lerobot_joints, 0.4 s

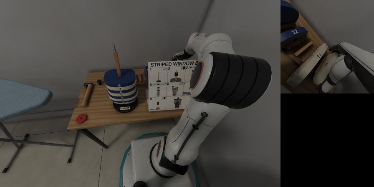R joints 27 8 97 -1 49 -56, 616 -245 65, -7 -22 -97, 99 10 -9, 136, tips 21 -23 171, 32 169 167, 6 160 175, -21 180 159, -46 152 143. Torso joints 195. Base. Camera 18 146 538, 64 -8 -76, -13 -99 0
{"j1.pos": 26.6, "j2.pos": 8.4, "j3.pos": 97.3, "j4.pos": -1.0, "j5.pos": 49.0, "j6.pos": -56.2, "grip.pos": 100, "thumb_x.pos": 21.2, "thumb_y.pos": -22.9, "thumb_z.pos": 171.1, "index_x.pos": 32.4, "index_y.pos": 169.2, "index_z.pos": 167.4, "middle_x.pos": 5.7, "middle_y.pos": 160.5, "middle_z.pos": 175.1, "ring_x.pos": -21.0, "ring_y.pos": 179.8, "ring_z.pos": 159.2, "little_x.pos": -45.8, "little_y.pos": 152.2, "little_z.pos": 142.8, "t1.pos": 195.3, "forward.pos": 0.0, "left.pos": 0.0, "turn_left.pos": 0.0}

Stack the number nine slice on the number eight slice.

{"j1.pos": 26.6, "j2.pos": 8.1, "j3.pos": 95.1, "j4.pos": -3.0, "j5.pos": 52.3, "j6.pos": -55.8, "grip.pos": 100, "thumb_x.pos": 20.2, "thumb_y.pos": -15.2, "thumb_z.pos": 173.6, "index_x.pos": 32.5, "index_y.pos": 169.4, "index_z.pos": 167.3, "middle_x.pos": 5.7, "middle_y.pos": 148.7, "middle_z.pos": 177.5, "ring_x.pos": -21.1, "ring_y.pos": 180.1, "ring_z.pos": 159.1, "little_x.pos": -46.5, "little_y.pos": 155.3, "little_z.pos": 140.5, "t1.pos": 195.3, "forward.pos": 0.0, "left.pos": 0.0, "turn_left.pos": 0.0}
